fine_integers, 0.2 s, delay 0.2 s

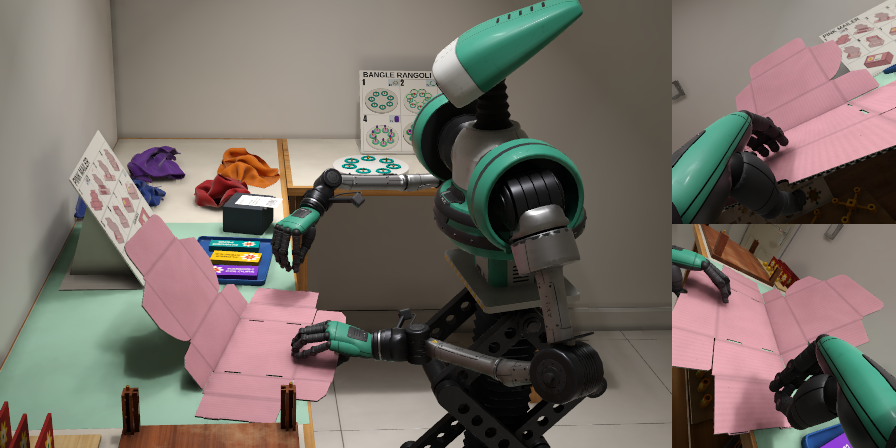R 376 -266 875, 18 26 -95, 66 68 31, 0, tips 13 39 121, 23 49 125, 4 51 126, -13 51 122, -28 53 109. L 376 6 795, 64 -32 -70, -71 8 -70, 58, tips 15 -11 124, 21 -83 125, 4 -83 125, -13 -84 122, -27 -83 111. Base. Camera 627 1631 1688, -17 -92 -35, -99 17 3
37640,-26582,87510,11272,28144,4758,0,1254,3929,12121,2304,4884,12527,373,5075,12603,-1266,5099,12155,-2782,5258,10917,37560,630,79472,-16446,20455,-10091,5762,1519,-1077,12406,2054,-8341,12523,394,-8337,12495,-1260,-8389,12153,-2670,-8254,11093,0,0,0

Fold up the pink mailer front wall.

37649,-26581,87506,11271,28144,4757,28,1799,7253,10388,2094,3059,11616,471,3922,11965,-1265,5104,12154,-2777,5263,10916,37598,455,78653,-16445,20461,-10082,5802,1533,-1049,12408,2055,-8360,12523,392,-8351,12495,-1266,-8426,12157,-2766,-8649,10894,-5,-5,1
